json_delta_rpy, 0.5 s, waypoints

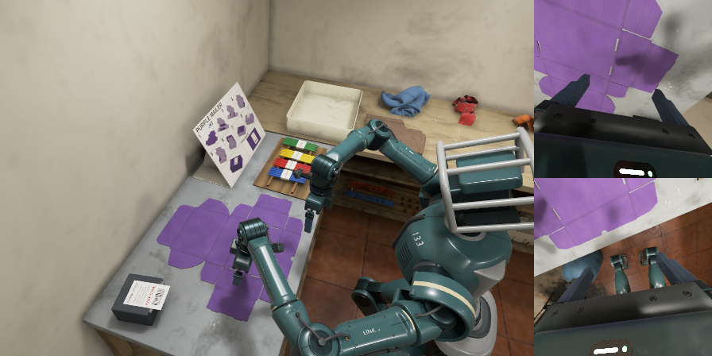R 415 35 977, 0 0 -100, 0 -100 0, 110. L 551 265 914, 20 -7 -98, -22 97 -12, 110. Base. Camera 247 740 1803, 32 -65 -69, -89 -46 3

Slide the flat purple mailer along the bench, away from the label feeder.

{"right": {"position": {"x": -0.1, "y": 0.3, "z": 0.8}}, "left": {"position": {"x": 1.9, "y": 20.2, "z": 0.2}, "rotation": {"roll": 8.2, "pitch": 1.3, "yaw": -2.8}}}
